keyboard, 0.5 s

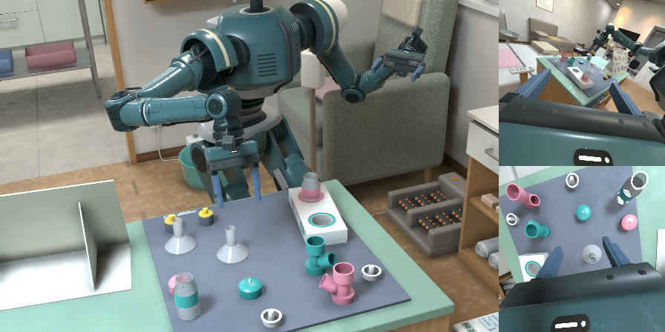R -65 698 1196, 10 94 -33, -96 0 -28, 74. L 380 621 1735, -50 7 -86, -87 -9 49, 110. Base. Camera 1673, -3 46 89, 100 6 0

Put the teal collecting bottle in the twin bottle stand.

R> a82 f1 s112 k1 e12
